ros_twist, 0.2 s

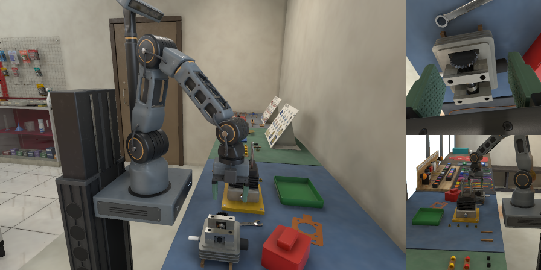R 363 -134 133, 0 -1 -100, 100 2 0, 73. Base. Camera 381 -715 456, -16 96 -25, 99 17 1

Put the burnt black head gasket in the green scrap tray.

twist: {linear: {x: 0.063, y: 0.208, z: 0.082}, angular: {x: 0.00, y: 0.00, z: -0.02}}
gripper: {position: 0.067}
cmd_vel: {linear: {x: 0.000, y: 0.000}, angular: {z: 0.00}}
